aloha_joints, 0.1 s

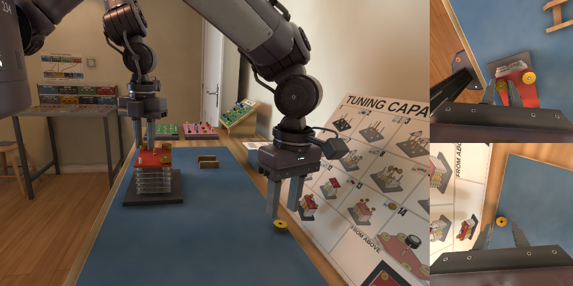R joints 105 19 -134 60 -62 31 -148, 624 -227 910, 0 0 -100, -98 -19 0, 41. L joints 134 10 -131 120 -43 23 -107, 381 47 964, 0 1 -100, 86 -51 0, 23. Torso joints 731. Base. Camera 380 -562 1148, 29 91 -29, 96 -29 4
[2.336, 0.183, -2.295, 2.100, -0.753, 0.405, -1.869, 0.21, 1.829, 0.332, -2.332, 1.050, -1.078, 0.538, -2.578, 0.37, 0.731, 0.000, 0.000, 0.000]

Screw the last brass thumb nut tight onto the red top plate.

[2.339, 0.177, -2.297, 2.100, -0.748, 0.403, -2.370, 0.30, 1.829, 0.333, -2.332, 1.052, -1.077, 0.536, -2.577, 0.37, 0.731, 0.000, 0.000, 0.000]
